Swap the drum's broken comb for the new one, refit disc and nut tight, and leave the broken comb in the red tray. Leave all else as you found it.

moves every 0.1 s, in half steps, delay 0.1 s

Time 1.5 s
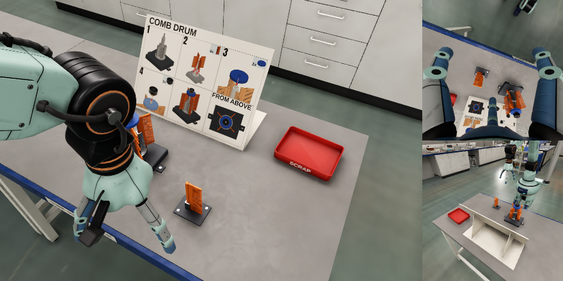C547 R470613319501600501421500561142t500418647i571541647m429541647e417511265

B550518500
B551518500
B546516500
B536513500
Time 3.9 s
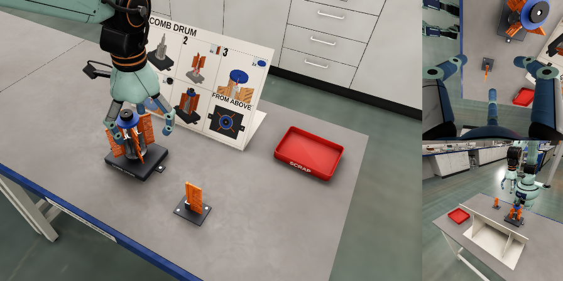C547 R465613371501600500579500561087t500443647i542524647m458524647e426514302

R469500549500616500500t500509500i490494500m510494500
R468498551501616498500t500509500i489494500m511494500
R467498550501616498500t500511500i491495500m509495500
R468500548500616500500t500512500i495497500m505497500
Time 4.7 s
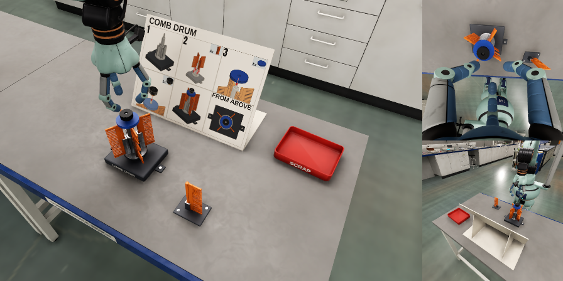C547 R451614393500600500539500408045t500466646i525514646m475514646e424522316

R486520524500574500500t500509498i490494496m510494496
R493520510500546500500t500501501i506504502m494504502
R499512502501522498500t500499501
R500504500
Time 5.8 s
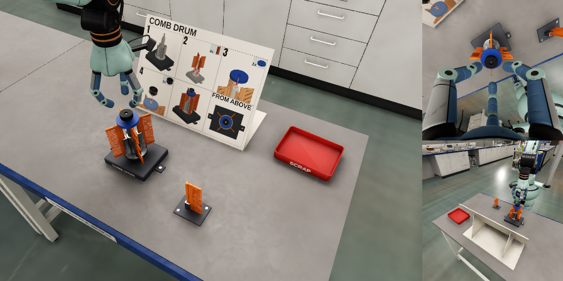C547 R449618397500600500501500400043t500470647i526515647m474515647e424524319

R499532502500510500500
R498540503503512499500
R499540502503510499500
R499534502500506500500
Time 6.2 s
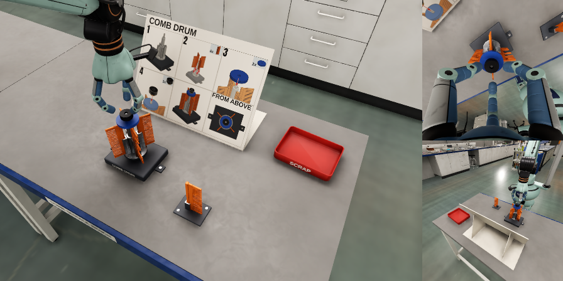C547 R448625397501600501493501400044t500470647i526515647m474515647e425526322

R500528500
R500520500
R500512500
hold
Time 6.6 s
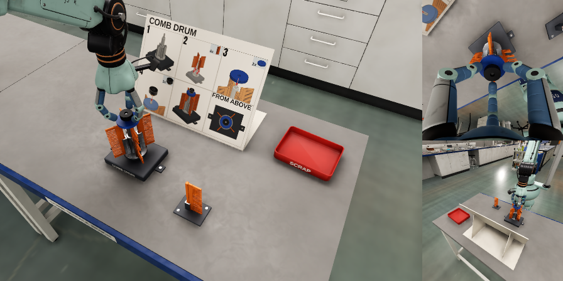C547 R448630397500600501491501400044t500470647i526515647m474515647e426527324

hold
hold
R500500500500498500500t500505500i496497500m504497500
R500500500500496500500
R500500500500494500500t500505500i496497500m504497500
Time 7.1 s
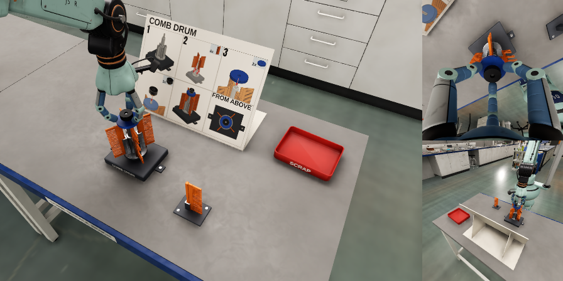C547 R448631397500600501492501400040t500472647i524514647m476514647e426527324

R500500500500494500500t500505500i496498500m504498500
R500500500500494500500t500505500i496498500m504498500
R500500500500490500500t500505500i496498500m504498500
R500500500500470500500t500503500i496498500m504498500
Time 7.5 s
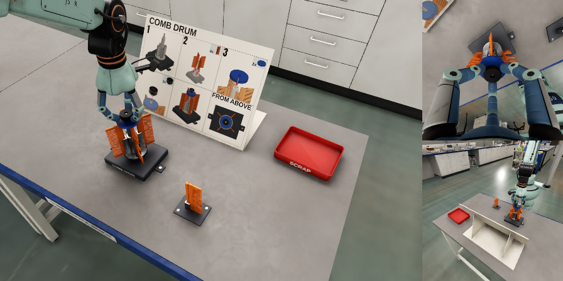C547 R448631397501600501496501400030t500478647i520512647m480512647e426527324

R500500500500444500500t500502499i499499499m501499499
R498500499500418500500t500515493i482489490m518490490
R498500499500400500500t500529483i467480475m534481475
R500500500500392500500t500537474i459475461m542477461
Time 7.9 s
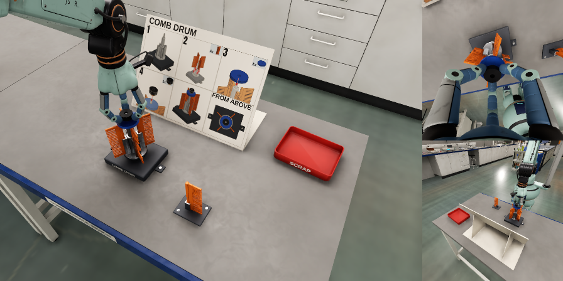C547 R448631397501600501543500410025t500479647i518511646m482510646e425527324

R500498500500390500500m540477463
R499498497500392500500i461475463
R501498498500390500500t500535476
R501498498500392500500
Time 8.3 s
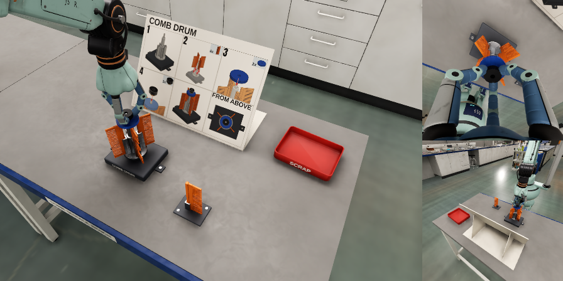C547 R448631397501600501592500461023t500481646i517511645m484511645e425527324

R501498498500392500500
R500498500500392500500
R500498500500392500500
R500498500500392500500
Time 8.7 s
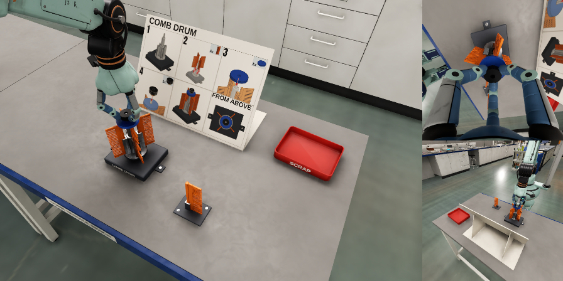C547 R448631397501600501592499540023t500481646i517511646m484511645e425527324

R501498498500390500500
R501498498498392499500m538475464
R500498500498390499500
R500498500500392500500
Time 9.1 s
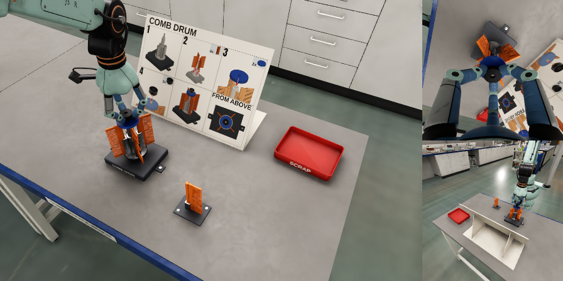C547 R448631397501600501524499597023t500481646i517511645m484511645e425527324

R501498498500390500500
R501498498500390500500
R500498500500392500500
R500498500500392500500
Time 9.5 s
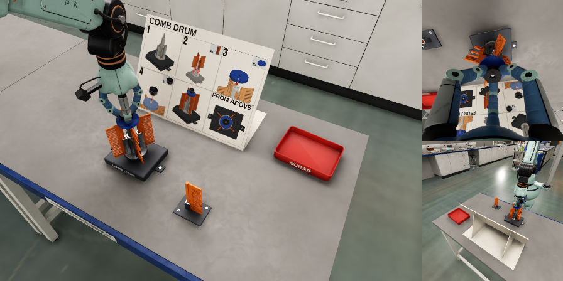C547 R448631397501600501454499589023t500481646i517511645m484511645e426527324

R500498500498392499500
R500498500498392499500
R501498498500390500500i462473463m538474464
R501498498500390500500
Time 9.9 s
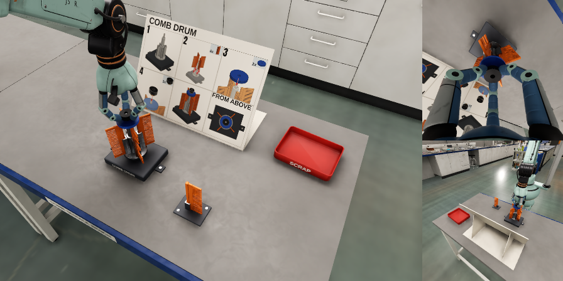C547 R448631397501600500402501518023t500481646i517511645m484511645e426527324

R501500498500390500500
R500500500500392500500
R501498498500392500500
R501500498500408500500
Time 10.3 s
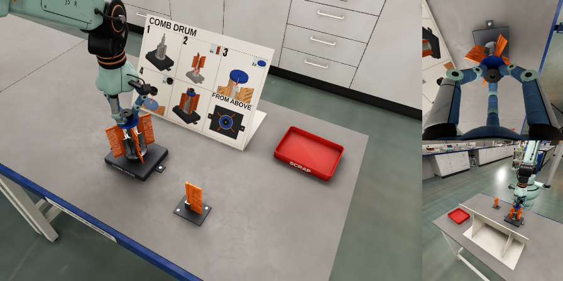C547 R448631397501600501419501441023t500481646i517511645m484510645e426527324

R500500500500428500500
R500500500500460500500
Rt500531481i467475470m533477471
Rt500526486i472478478m528479479
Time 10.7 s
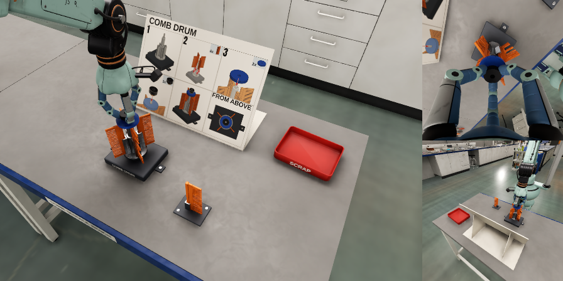C547 R448631397501600501452501412023t500481646i517511645m484510645e426527324

hold
Rt500520489i477484484m522484485
R500500500500502500500t500508497i491494496m508494496
R500500500500506500500t500499500i500501500m500501500
R500500500500508500500t500498500i502502500m498502500
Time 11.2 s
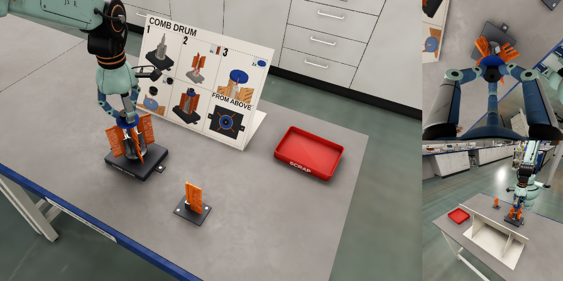C547 R448630397501600501451501413025t500479646i518510646m483510646e425527324

R500500500500514500500t500496500i503503500m496502500
R500502500500534500500t500497499
R500500500500558500500
R500500500500580500500t500499500i502500500m498501500
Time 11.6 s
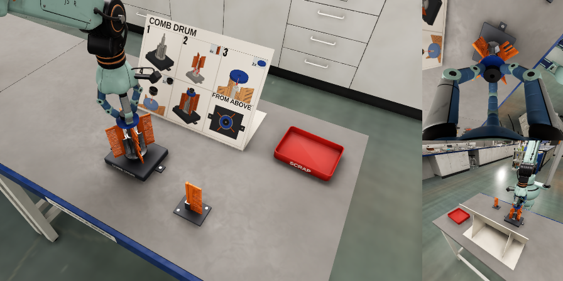C547 R448631397501600501439501420032t500476646i520513646m480512646e425527324

R500500500500598500500t500499500i502500500
R500500500500608500500t500498501m498501501
R500500500500608500500
R500500500500608500500
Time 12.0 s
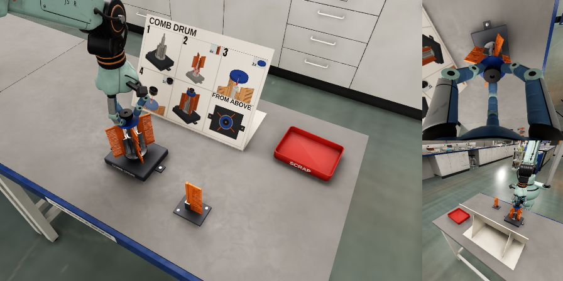C547 R448631397501600501403501478036t500474646i522513646m478513646e425527324

R500500500500608500500
R500500500500610500500
R500500500500608500500
R500500500500608500500
